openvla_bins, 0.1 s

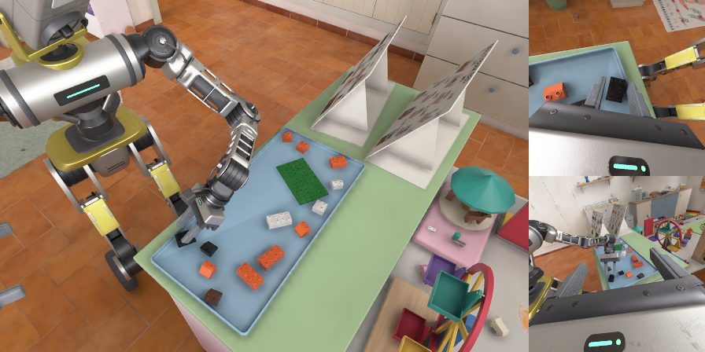R -368 120 466, 81 -32 48, 57 61 -55, 110. L -203 140 827, -63 69 37, -42 -69 59, 39. Base. Camera 774, 0 -65 -76

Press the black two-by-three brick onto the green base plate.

128 128 128 128 128 128 255 126 129 130 126 130 131 90 128 128 128
